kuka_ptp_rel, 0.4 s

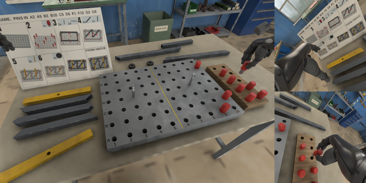R joints 117 67 -103 84 78 -65 33, 585 -460 117, 0 0 -100, 97 -23 0, 16, tips 15 32 124, 24 63 125, 6 63 125, -10 42 56, -22 42 51. L joints 139 74 -100 110 82 -91 50, 459 387 233, 0 0 -100, -96 -29 0, 96, tips 15 12 123, 23 -106 124, 6 -106 125, -10 -41 66, -22 -39 60. Torso joints 208. Base. Head 0 41. Camera 140 -1 441, 67 0 -74, 0 -100 0

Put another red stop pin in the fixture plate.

R: PTP_REL {A1 1.35, A2 -10.12, A3 0.66, A4 -5.18, A5 6.05, A6 -0.01, A7 -5.22}
R: GRIP(1.0)
L: PTP_REL {A1 0.48, A2 -0.15, A3 0.30, A4 -0.16, A5 0.27, A6 -0.47, A7 -0.11}
SET_torso({t1 -2.9})
